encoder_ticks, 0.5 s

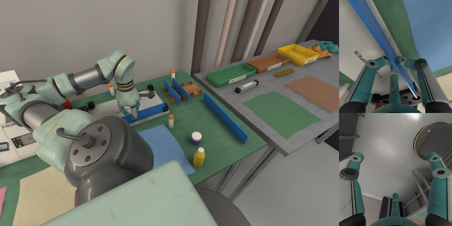R joints 107 7 70 109 24 125 -75, 264 -540 249, 0 0 -100, 0 100 0, 142, tips 0 -82 147, 71 41 147, -71 41 147. L joints 109 126 -103 126 -139 122 -129, 138 552 47, 0 0 -100, 3 -100 0, 0, tips 0 8 144, 6 -6 144, -3 -6 145. Torso joints 339. Base. Head 62 45. Camera 59 68 526, 33 63 -70, 88 -47 0
3261,2132,2846,3290,2324,3473,1190,142,0,-82,147,71,41,147,-71,41,147,3288,3481,876,3482,461,3439,576,0,0,8,144,6,-6,144,-3,-6,145,339,0,0,2048,2753,2559

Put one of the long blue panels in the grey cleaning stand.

3261,2129,2845,3291,2323,3473,1191,142,0,-82,147,71,41,147,-71,41,147,3303,3483,859,3479,449,3447,568,1,0,1,139,-3,-1,138,6,-1,138,339,0,0,2048,2752,2559
